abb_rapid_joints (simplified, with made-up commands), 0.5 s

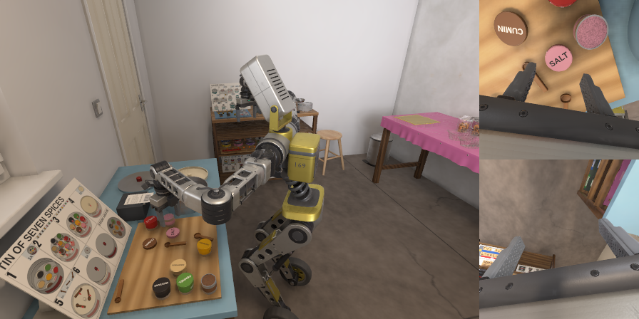R joints 142 72 -108 111 -64 113 -107, 330 -340 1077, 0 0 -100, 52 85 0, 110. L joints 91 86 -88 110 -89 93 13, 362 416 889, 0 0 -100, -20 -98 0, 66. Torso joints 328. Base. Camera -204 1027 1508, 36 -83 -43, -92 -38 -4
T_ROB_R: MoveAbsJ [141.5,72.2,-107.9,110.8,-63.8,113.4,-106.7], v10, fine, tool0;
T_ROB_R: g_MoveTo 110.0;
T_ROB_L: MoveAbsJ [91.5,85.7,-88.4,110.1,-88.7,93.0,12.6], v10, fine, tool0;
T_ROB_L: g_MoveTo 65.7;
Set_torso [327.7];
Set_base [0.0,0.0,0.0];

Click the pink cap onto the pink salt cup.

T_ROB_L: MoveAbsJ [84.5,85.3,-92.2,109.5,-92.9,83.0,12.5], v150, fine, tool0;
